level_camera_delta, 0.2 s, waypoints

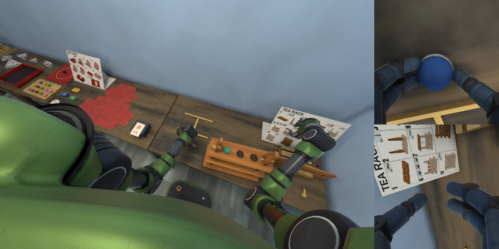R 619 631 343, 28 88 38, -41 46 -78, 24, tips 0 -21 146, 12 20 147, -12 20 147. L -31 906 395, 1 100 -1, -72 2 69, 37, tips 0 27 145, 12 -27 147, -12 -27 146. Base. Camera 1720, 0 86 51, 100 0 0

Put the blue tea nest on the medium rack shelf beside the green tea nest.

R500500500500500500501t500500500i500500500m500500500 L526480507498505499485t500492498i500508498m500507498 B500500500
